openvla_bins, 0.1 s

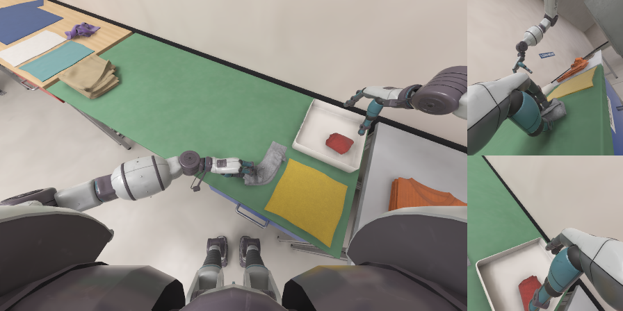R 482 -155 628, 0 45 89, -1 -89 45, 119, tips 21 -14 152, 30 128 154, 6 130 155. L 56 83 722, 64 32 70, -77 33 55, 26, tips 22 -35 153, 30 -81 155, 6 -82 154. Base. Head 0 63. Camera 1514, 0 -45 -89

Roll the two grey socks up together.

128 128 128 128 128 128 255 128 128 128 128 128 128 128 128 128 129 128 128 128 128 128 42 127 127 128 128 129 128 128 129 128 128 128 128 128 128
